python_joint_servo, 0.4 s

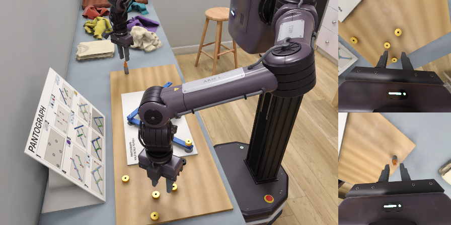R joints 100 44 -124 75 -65 14 81, 557 -343 885, 0 0 -100, 65 -76 0, 29. L joints 91 63 -109 79 -72 4 -22, 494 436 875, 0 0 -100, -79 62 0, 37. Torso joints 751. Base. Camera 540 924 1541, -12 -77 -63, -98 18 -3
right.servo_j([1.739, 0.773, -2.160, 1.301, -1.136, 0.236, 1.410])
right.gripper.move(0.029)
left.servo_j([1.583, 1.107, -1.900, 1.386, -1.257, 0.066, -0.379])
left.gripper.move(0.037)
torso.move(0.751)
base.move(0.000, 0.000, 0.000)

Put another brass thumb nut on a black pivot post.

left.servo_j([1.511, 0.996, -1.891, 1.075, -1.226, 0.144, -0.322])
